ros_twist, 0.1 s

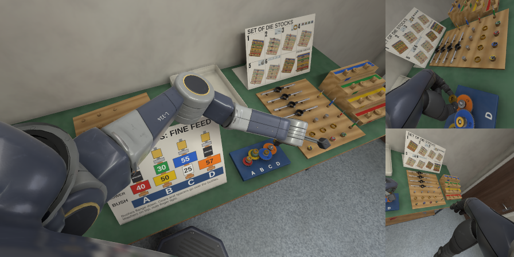R 432 -402 451, 0 0 -100, 100 0 0, 96, tips 15 -12 123, 21 106 124, 4 106 125, -13 107 122, -28 104 102. L 578 -123 103, 0 0 -100, -100 0 0, 7, tips 16 -31 124, 16 -60 125, 6 -45 63, -10 -43 56, -22 -42 51. Base. Head 24 56. Camera 100 26 738, 52 23 -83, 40 -92 0

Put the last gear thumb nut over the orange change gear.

right_twist: {linear: {x: 0.000, y: 0.000, z: 0.000}, angular: {x: 0.00, y: 0.00, z: 0.00}}
right_gripper: {position: 0.096}
right_thumb: {thumb_x: 0.000, thumb_y: 0.000, thumb_z: 0.000}
right_index: {index_x: 0.000, index_y: 0.000, index_z: 0.000}
right_middle: {middle_x: 0.000, middle_y: 0.000, middle_z: 0.000}
right_ring: {ring_x: 0.000, ring_y: 0.000, ring_z: 0.000}
right_little: {little_x: 0.000, little_y: 0.000, little_z: 0.000}
left_twist: {linear: {x: 0.000, y: 0.000, z: 0.000}, angular: {x: 0.00, y: 0.00, z: 0.00}}
left_gripper: {position: 0.000}
left_thumb: {thumb_x: 0.000, thumb_y: 0.000, thumb_z: 0.000}
left_index: {index_x: 0.000, index_y: 0.000, index_z: 0.000}
left_middle: {middle_x: 0.000, middle_y: 0.000, middle_z: 0.000}
left_ring: {ring_x: 0.000, ring_y: 0.000, ring_z: 0.000}
left_little: {little_x: 0.000, little_y: 0.000, little_z: 0.000}
cmd_vel: {linear: {x: 0.000, y: 0.000}, angular: {z: 0.00}}
head: {pan: 0.00, tilt: 0.00}
